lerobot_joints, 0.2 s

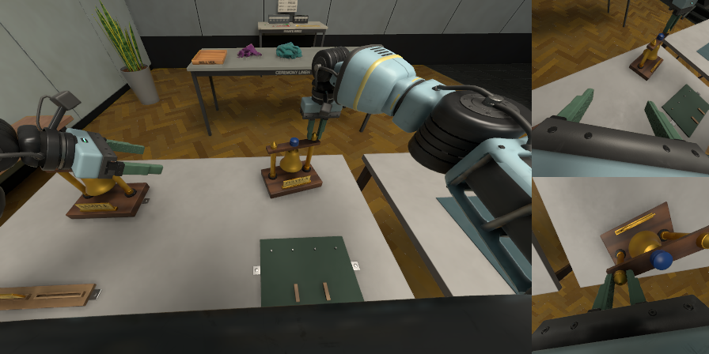R joints 116 14 -93 41 -86 92 -155, 665 -189 1016, 0 -1 -100, -3 100 -1, 23. L joints 56 62 -16 125 -97 70 -1, 487 261 1086, 53 -55 -64, -72 -70 1, 90. Torso joints 451. Base. Camera 166 -4 1364, 67 -3 -74, -4 -100 0
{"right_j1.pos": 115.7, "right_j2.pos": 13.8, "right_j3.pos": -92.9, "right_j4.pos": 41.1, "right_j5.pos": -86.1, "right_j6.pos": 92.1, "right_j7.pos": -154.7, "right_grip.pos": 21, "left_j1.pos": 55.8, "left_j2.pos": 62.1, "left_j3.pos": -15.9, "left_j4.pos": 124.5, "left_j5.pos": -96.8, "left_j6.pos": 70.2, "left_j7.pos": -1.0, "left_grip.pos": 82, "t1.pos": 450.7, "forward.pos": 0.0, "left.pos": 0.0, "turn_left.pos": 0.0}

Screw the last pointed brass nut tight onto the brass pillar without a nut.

{"right_j1.pos": 115.3, "right_j2.pos": 13.8, "right_j3.pos": -93.0, "right_j4.pos": 41.2, "right_j5.pos": -86.2, "right_j6.pos": 91.7, "right_j7.pos": -154.7, "right_grip.pos": 16, "left_j1.pos": 55.8, "left_j2.pos": 62.1, "left_j3.pos": -15.9, "left_j4.pos": 124.5, "left_j5.pos": -96.9, "left_j6.pos": 70.2, "left_j7.pos": -1.0, "left_grip.pos": 82, "t1.pos": 450.8, "forward.pos": -0.1, "left.pos": 0.1, "turn_left.pos": 0.0}
